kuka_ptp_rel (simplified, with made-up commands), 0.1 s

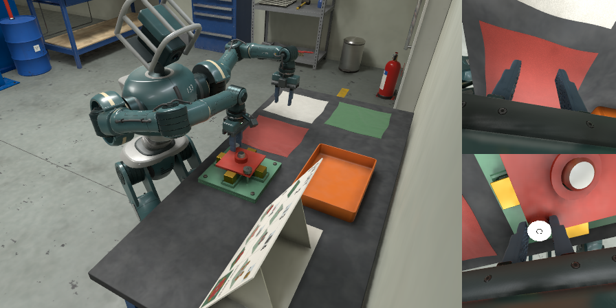R joints 108 -12 -94 96 -73 82 90, 271 147 83, 1 -1 -100, 28 -96 1, 31. L joints 84 126 -71 123 -75 99 -72, 182 506 112, 3 -7 -100, 94 34 0, 50. Torso joints 315. Base. Camera 1071 -571 819, -61 53 -58, 66 75 -1

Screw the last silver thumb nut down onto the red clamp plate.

R: GRIP(0.9)
